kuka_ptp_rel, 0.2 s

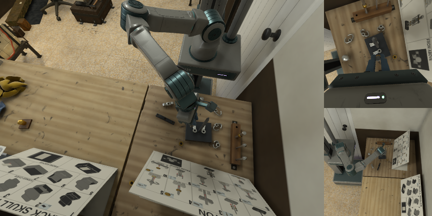R joints 65 71 96 109 123 -71 -37, 532 -7 954, 7 37 -93, 98 -18 0, 15. Torso joints 477. Base. Camera 760 -78 1526, -40 -11 -91, -21 98 -2

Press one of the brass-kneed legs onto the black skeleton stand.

PTP_REL {A1 -1.72, A2 -0.28, A3 -0.40, A4 -0.40, A5 -0.47, A6 0.62, A7 1.20}
GRIP(0.0)
